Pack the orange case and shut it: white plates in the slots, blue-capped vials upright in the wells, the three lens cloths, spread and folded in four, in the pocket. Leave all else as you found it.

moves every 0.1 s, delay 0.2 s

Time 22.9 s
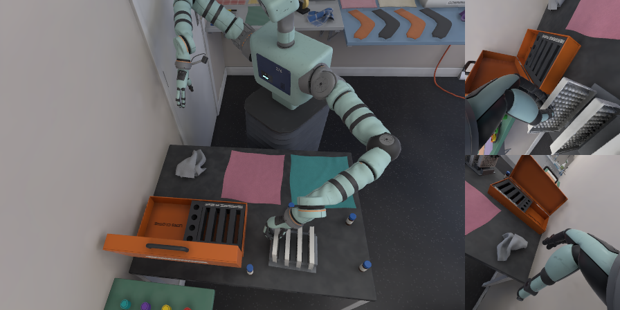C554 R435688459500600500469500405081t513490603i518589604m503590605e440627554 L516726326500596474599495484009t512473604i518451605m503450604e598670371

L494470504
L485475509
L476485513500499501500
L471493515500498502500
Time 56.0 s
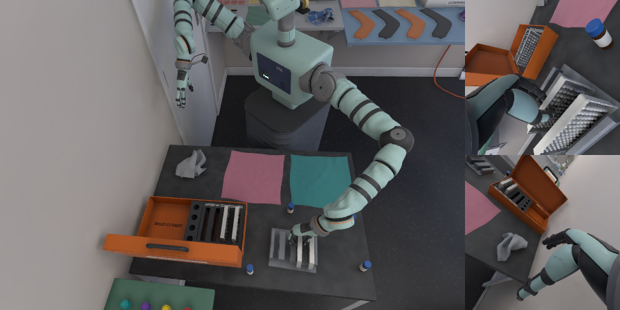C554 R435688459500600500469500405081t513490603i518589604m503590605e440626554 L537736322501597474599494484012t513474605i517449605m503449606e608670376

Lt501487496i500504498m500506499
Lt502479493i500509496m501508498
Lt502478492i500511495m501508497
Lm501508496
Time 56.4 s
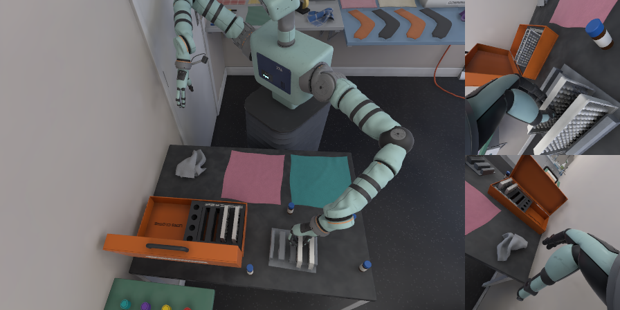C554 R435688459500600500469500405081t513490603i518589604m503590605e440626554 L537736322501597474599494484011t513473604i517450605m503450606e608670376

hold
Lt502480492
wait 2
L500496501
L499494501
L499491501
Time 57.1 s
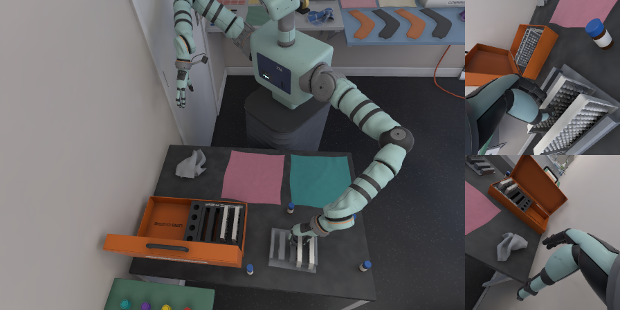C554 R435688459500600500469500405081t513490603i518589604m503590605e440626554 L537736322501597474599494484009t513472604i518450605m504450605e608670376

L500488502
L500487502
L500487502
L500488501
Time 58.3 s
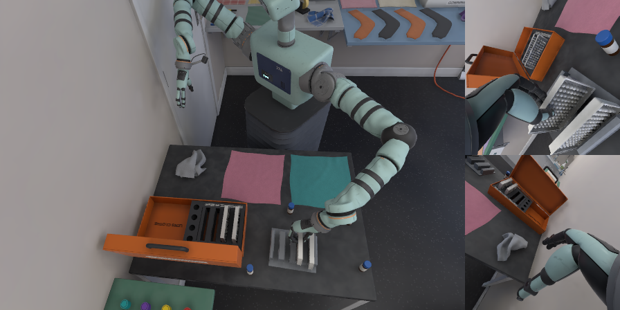C554 R435688459500600500469500405081t513490603i518589604m503590605e440626554 L536727322501597474599495484009t514472604i518450605m504450605e609666377

L496464502
L488467505
L479475508500500501500
L470485510
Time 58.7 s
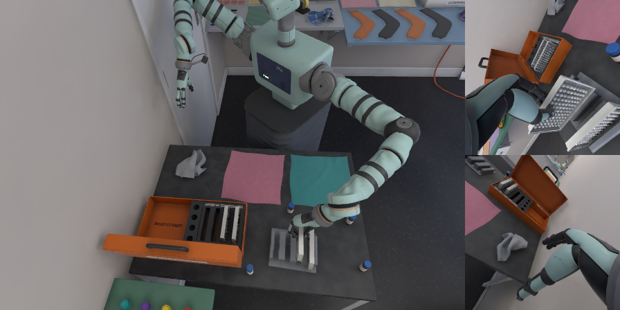C554 R435688460500600500469500405081t513490603i518589604m503590605e440626554 L533714323501597474599494484009t514472604i518450605m504450605e609661377

L465493511499500501500
L464497512498499502500
L464498513
L465498514m500510495
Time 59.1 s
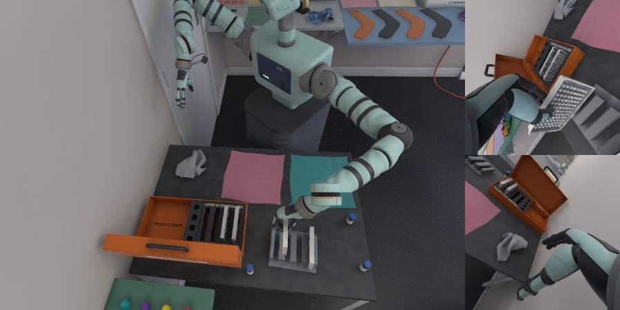C554 R435689459500600500469500405081t513490603i518589604m503590605e440626554 L519710327500596473599496484009t514472604i518450605m504450605e602665373

L465498513499500502500
L464498513
L464498513499499502500
L464497513
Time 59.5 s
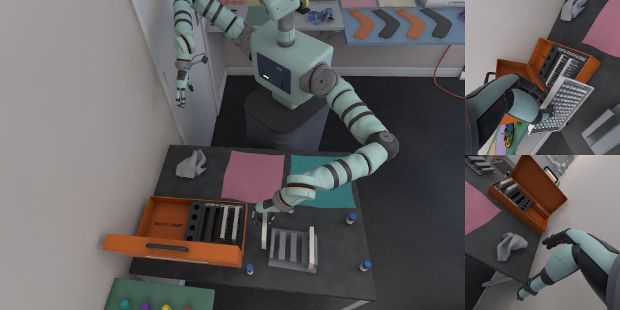C554 R435688459500600500469500405081t513490603i518589604m503590605e440626554 L503710333498596472599497485009t514472604i518450605m504451605e592669370

L464498513498500501500
L464498512498500502500
L465497512
L465497513499499502500
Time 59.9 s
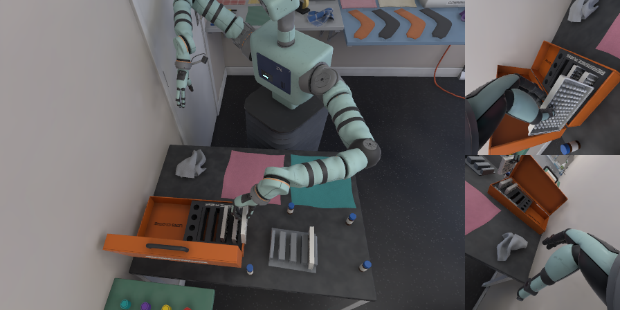C554 R435688459500600500469500405081t513490603i518589604m503590605e440626554 L489710337497596471599498486009t514472604i518450605m504451605e583672368

L465499513e470504499
L466502512499500502500e469503500
L468506512499500502500e471507502
L477513510
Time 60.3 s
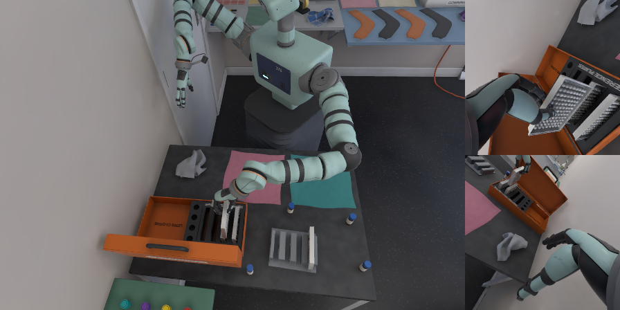C554 R435689460500600500469500405081t513490603i518589604m503590605e440627554 L471711343495595470599501487009t514472604i518450605m504451605e567675367

L487520507
L494518504
L497513503499500500500
hold
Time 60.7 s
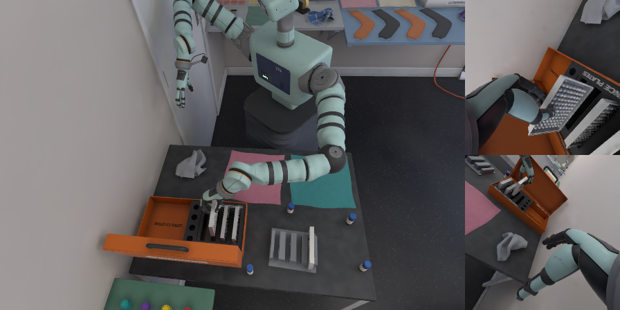C554 R435689460500600500469500405081t513490603i518589604m503590605e440626554 L463718346495595469599501487009t514472604i518450605m504451605e561678368

hold
L501499501
L501499501
hold
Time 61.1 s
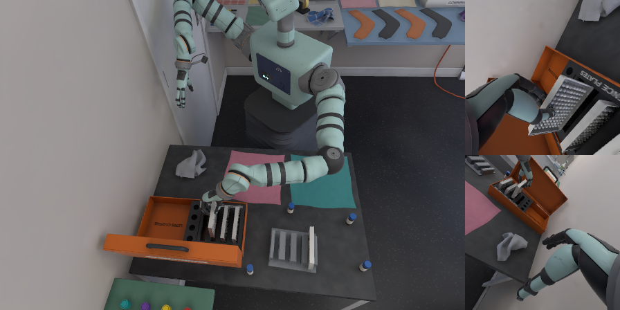C554 R435688460500600500469500405081t513490603i518589604m503590605e440626554 L463721346495595469599501487009t514472604i518450605m504451605e560680368

hold
hold
L501498500
hold
L501498501
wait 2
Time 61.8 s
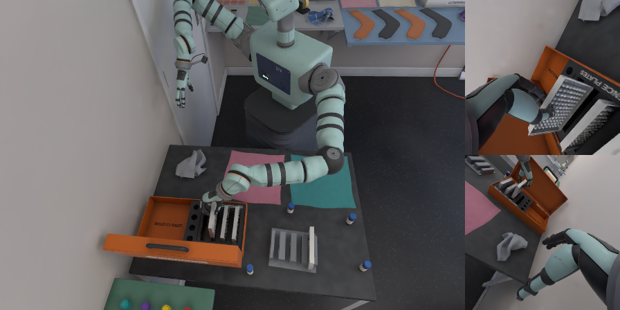C554 R435688460500600500469500405081t513490603i518589604m503590605e440626554 L463721346495595469599501487009t514472604i518450605m504451605e560680368

hold
L501499501499501499500
L501500501498502499500
L501500500498502498500
L501501500498502498500
L501502501498502499500
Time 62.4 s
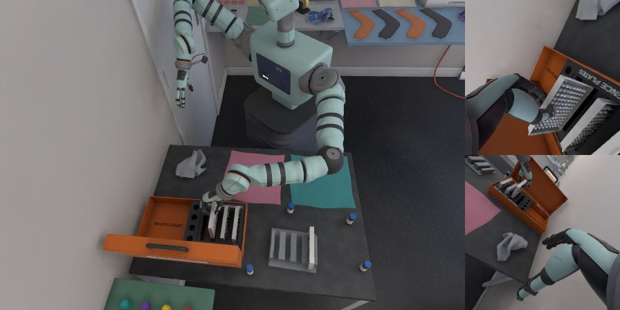C554 R435688460500600500469500405081t513490603i518589604m503590605e440626554 L463721345496594467599499485009t514472604i518450605m504451605e559680368

L501503501
L501503501
L501504501
L501504501501500500500
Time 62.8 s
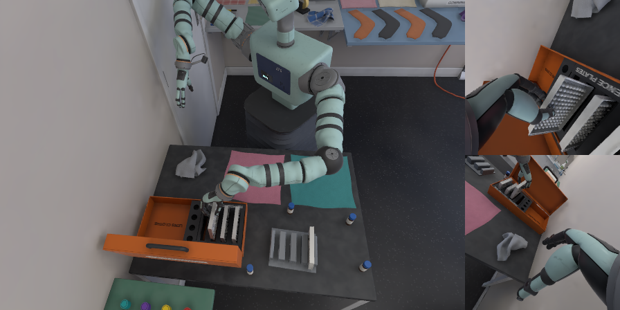C554 R435688460500600500469500405081t513490603i518589604m503590605e440626554 L463723345496594465599498483009t514472604i518450605m504451605e559681369

L501503500502500499500
L501503499503500499500
L501503499503500500500t500480493i499510497
L500503499503500500500
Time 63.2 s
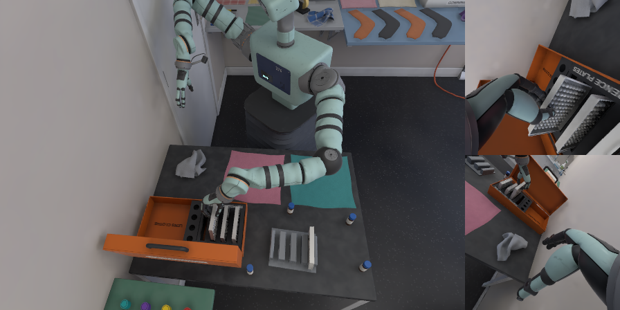C554 R435688460500600500469500405081t513490603i518589604m503590605e440626554 L463725345497595468598497483009t514472604i518450605m504451605e558682369

L500503499503500500500
L501503498502500500500
L501503499502500500500
L501503500
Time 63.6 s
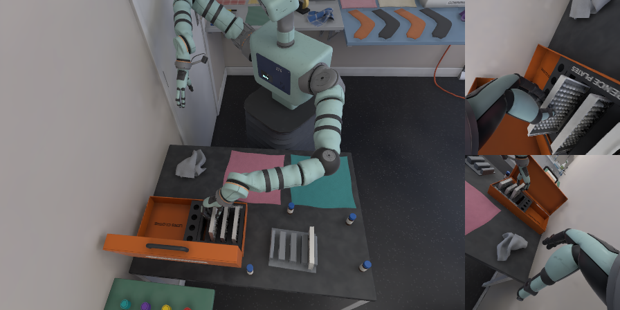C554 R435688460500600500469500405081t513490603i518589604m503590605e440626554 L463728344497596472598498483009t514472605i518450605m504451605e557683369

L501503500
L501503501
L501504501
L501504501
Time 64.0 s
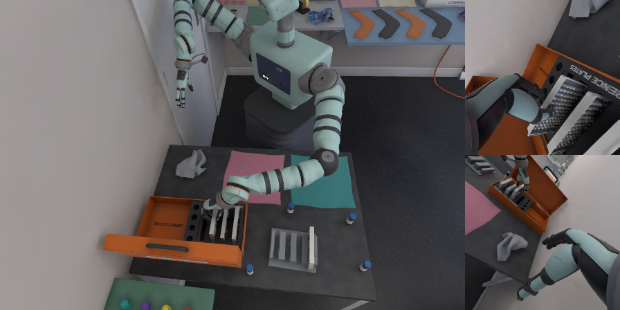C554 R435688460500600500469500405081t513490603i518589604m503590605e440626554 L463730344497596473598498483009t514472605i518450605m504451605e557684370

L501503501
L501503501
L501504501
L501504501
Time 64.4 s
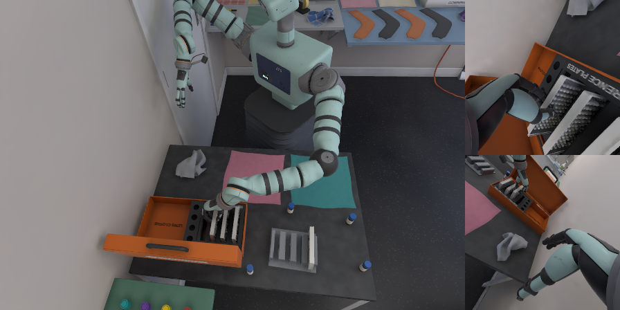C554 R435688460500600500469500405081t513490603i518589604m503590605e440626554 L463732344497596473598498483009t514472605i518450605m504451605e557685370

L501503501
L501503501
L501503501
L501503500
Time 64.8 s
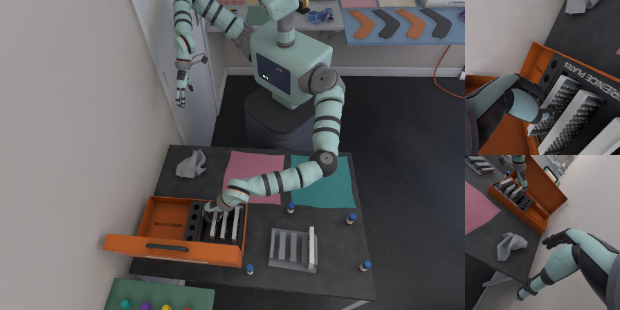C554 R435688460500600500469500405081t513490603i518589604m503590605e440626554 L463735344497596473598498483009t514472605i518450605m504451605e557687370

L501502500t499481492m500510495
L501501501
hold
L501500501
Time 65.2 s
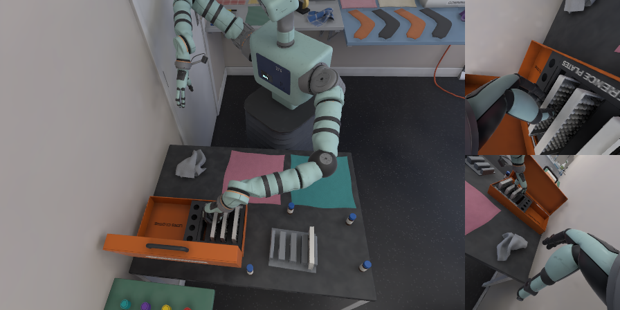C554 R435688460500600500469500405081t513490603i518589604m503590605e440626554 L463736344497596473598498483009t513472604i518450605m503451605e556688370

hold
hold
L501498501
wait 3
L501499501t500488496i499506497m501506497
Lt500498500i500501500m500501500
Lt500501500i500499500m500499500
Lt500501500i500498500m500498500
Lt500502500i500498500m500498500
Lt500502500i500497500m500498500
Lt500504500i500496500m500495500
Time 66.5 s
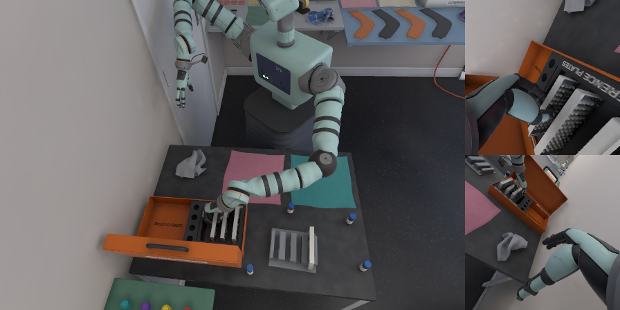C554 R435688460500600500469500405081t513490603i518589604m503590605e440626554 L463736344497596473598498483014t513475605i518448605m503449605e556688370

Lt500503500
hold
hold
hold
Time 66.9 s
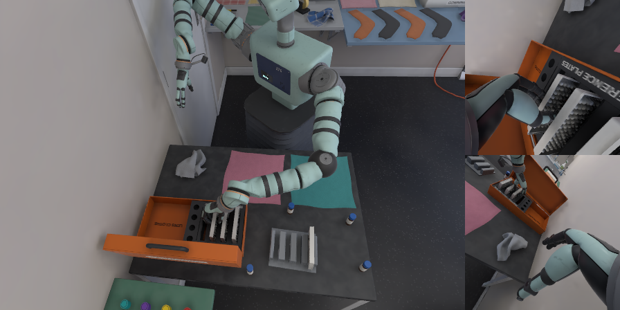C554 R435688460500600500469500405081t513490603i518589604m503590605e440626554 L463736344497596473598498483021t513478605i518444605m503444605e556688370

hold
L501489501
L503479500
L514475497
L527476494
L538485491501500499500
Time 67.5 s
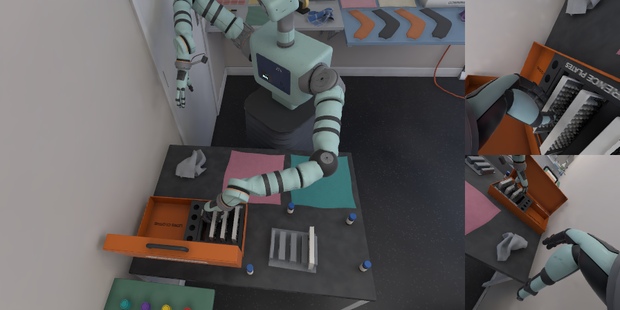C554 R435689460500600500469500405081t513490603i518589604m503590605e440626554 L464731344497596473598498483022t513478605i518444605m503444605e559684369

L544494489
L547497488
L547498488
L547499488
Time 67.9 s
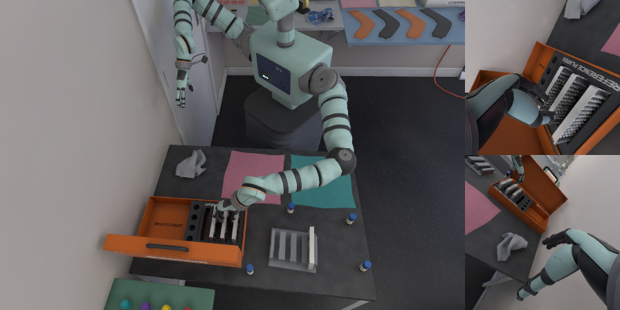C554 R435688460500600500469500405081t513490603i518589604m503590605e440626554 L480725339498596473598498483022t513478605i518444605m503444605e575681367

L547498489501499499500
L546498489
L546498488500500498500
L546498488
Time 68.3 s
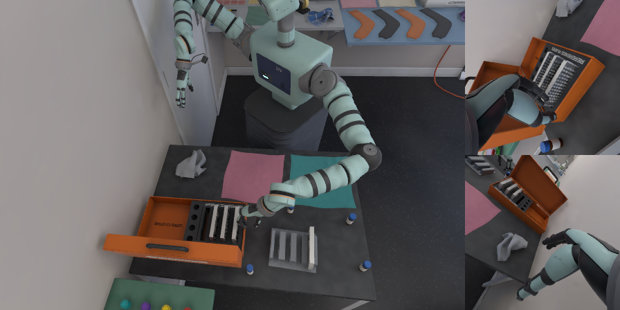C554 R435688460500600500469500405081t513490603i518589604m503590605e440626554 L501725334498596474599497484022t513478605i518444605m503444605e592676370

L546498489
L546498489
L546498489
L546498489
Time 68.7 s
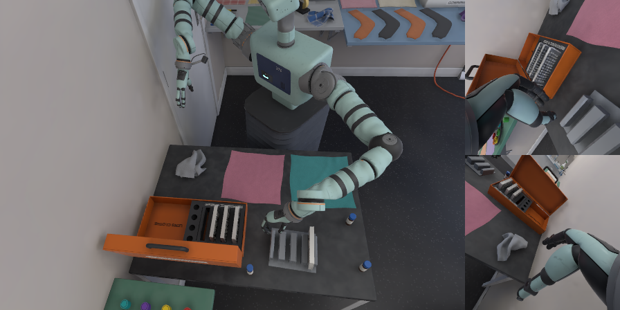C554 R435688459500600500469500405081t513490603i518589604m503590605e440626554 L521725328499596473599496483022t513478605i518444605m503444605e605670374

L545498489501499499500e515483510
L538503491
L530508493500500498500
L517513496
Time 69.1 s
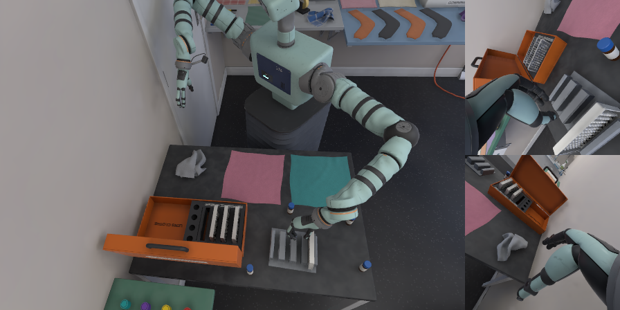C554 R435688459500600500469500405081t513490603i518589604m503590605e440627554 L538725323500597474599496484022t513478605i518444605m503444605e611665378

L506513500
L501508502
hold
hold
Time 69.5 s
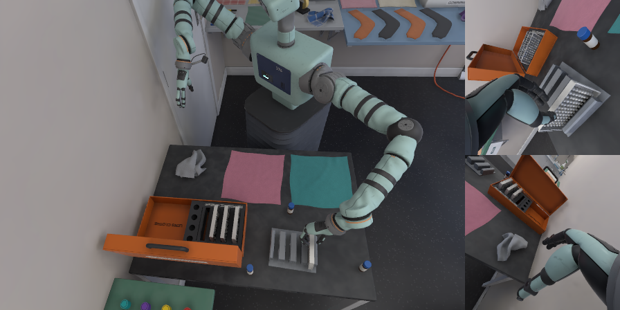C554 R435688459500600500469500405081t513490603i518589604m503590605e440627554 L547730321501597474598495483022t513478605i518444605m503444605e613665379

hold
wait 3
L499498501
hold
hold
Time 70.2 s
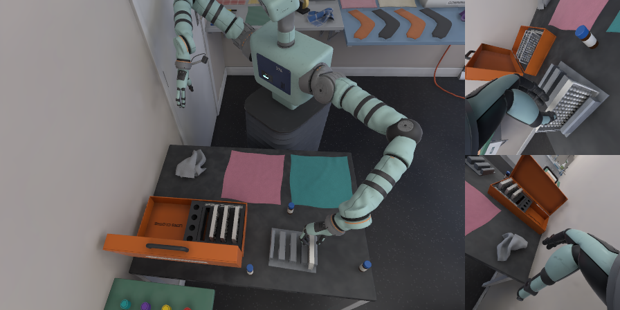C554 R435688459500600500469500405081t513490603i518589604m503590605e440627554 L547731321501597474598494484022t513478605i518444605m503444605e613665379

hold
L501499502
L501500502
L501501501
L500503501500500501500
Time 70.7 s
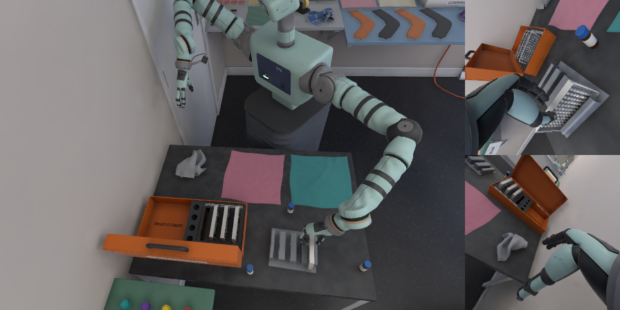C554 R435688459500600500469500405081t513490603i518589604m503590605e440627554 L546731321501597474598494484022t513478605i518444605m503444605e613666379

L500504501
L501504502499500500500
L501504502
L501503501
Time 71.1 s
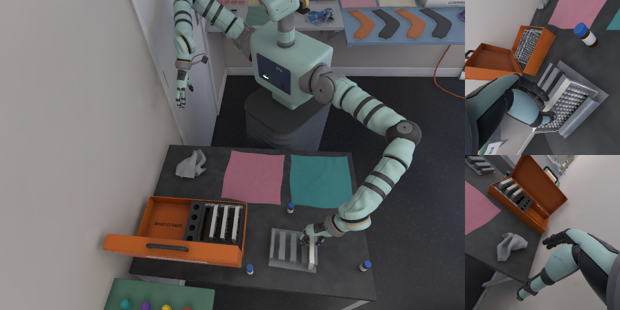C554 R435688459500600500469500405081t513490603i518589604m503590605e440627554 L546734321501596474599495484022t513478605i518444605m503444605e613667379

L500502501
L500500502
hold
hold
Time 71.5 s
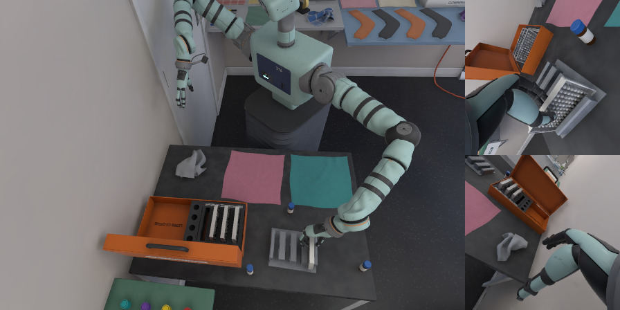C554 R435688459500600500469500405081t513490603i518589604m503590605e440627554 L547735321501596474599495484022t513478605i518444605m503444605e613668379

Lt500495500i500503500m500503500
Lt500494500i500504500m500505500
Lt500494500i500504500m500505500
Lt500495500i500504500m500505500
Lt499500500i500504500m500501500
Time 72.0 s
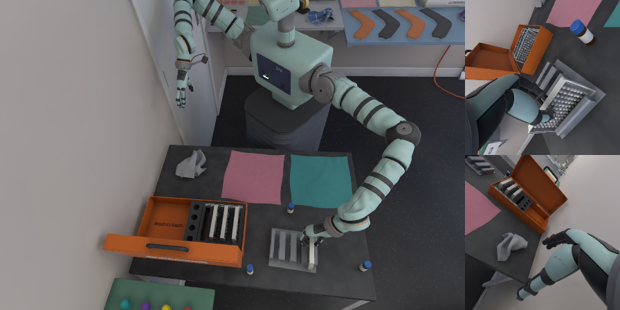C554 R435688459500600500469500405081t513490603i518589604m503590605e440627554 L547735321501596474599495484013t513473605i518447605m503448605e613668379

Li500503500
Lt500490497i499504499m500503499
Lt502482494i499508497m500506498
Lt502477491i499511495m500507497
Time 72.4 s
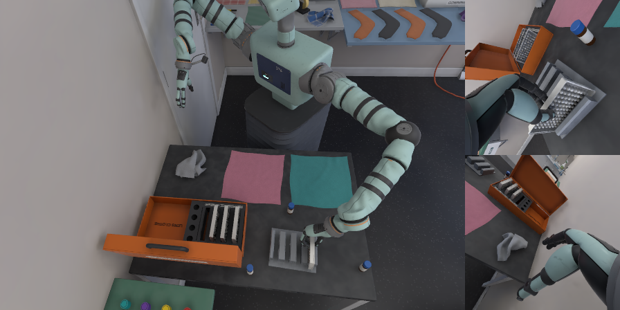C554 R435688459500600500469500405081t513490603i518589604m503590605e440627554 L547735321501596474599495484012t513473605i518450606m503449606e613668379

Li500512495
Lm501508496
hold
Li499512495
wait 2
L500496501
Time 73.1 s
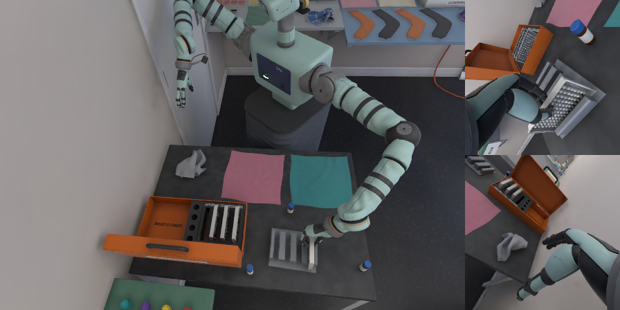C554 R435688459500600500469500405081t513490603i518589604m503590605e440627554 L547735321501596474599495484009t513471604i518450605m504449605e613668379

L500493501
L500490501
L500489502
L500488502
L500487502
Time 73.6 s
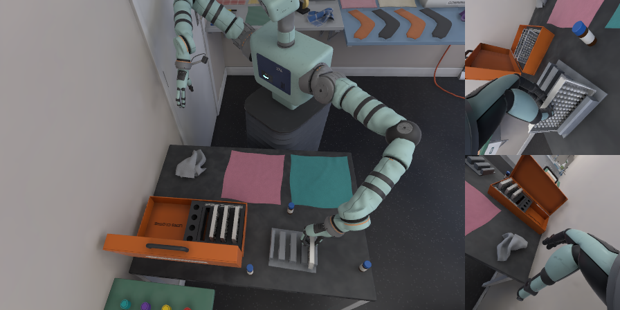C554 R435688459500600500469500405081t513490603i518589604m503590605e440627554 L546733321501596473599495484009t513471604i518450605m504449605e613666379

L500487501
L500489501
L500493502
L500496502t503480492
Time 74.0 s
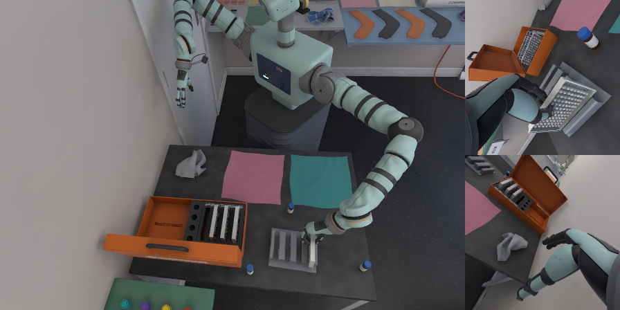C554 R435688459500600500469500405081t513490603i518589604m503590605e440627554 L546728321501596473599495484009t513471604i518450605m504449605e614664380

hold
hold
L500489501
L499479501
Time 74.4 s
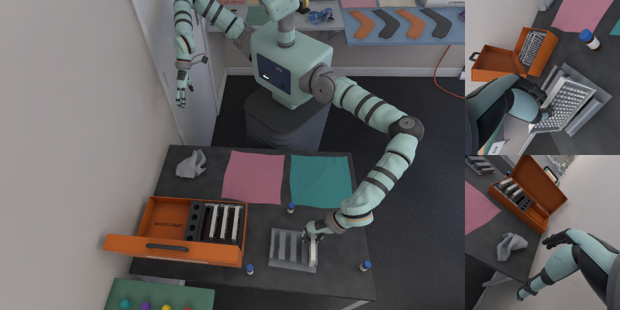C554 R435688459500600500469500405081t513490603i518589604m503590605e440627554 L546727321501596474599495484009t514471604i518450605m504449605e614663380

L498469502
L497463503
L489466505500500501500
L479472507
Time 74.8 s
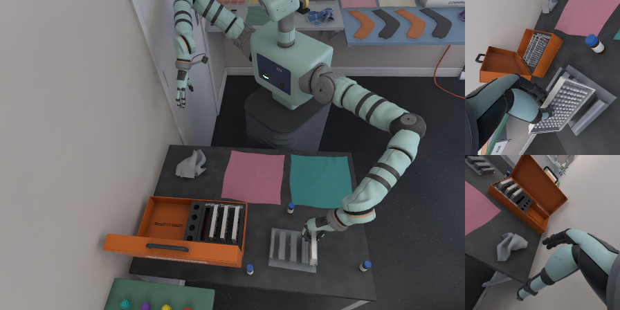C554 R435688459500600500469500405081t513490603i518589604m503590605e440627554 L546718321501596473599495484009t514471604i518450605m504449605e614658381

L469484509500500501500
L463494511499500501500
L462498512499499501500
L462497512499499501500
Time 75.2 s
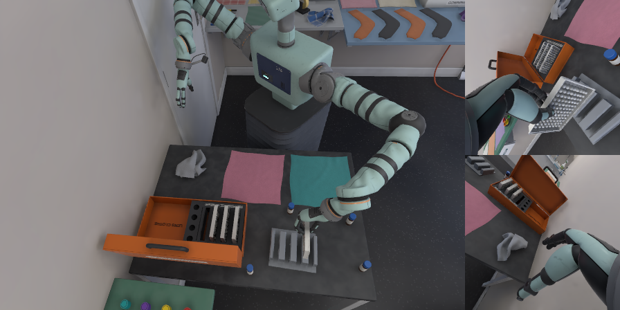C554 R435688460500600500469500405081t513490603i518589604m503590605e440627554 L535709324500596473599496484009t514471604i518450605m504449605e610661378

L462497512499500502500
L462497512499500502500e478510489
L462497512e475509489
L462497512499500501500e474512490
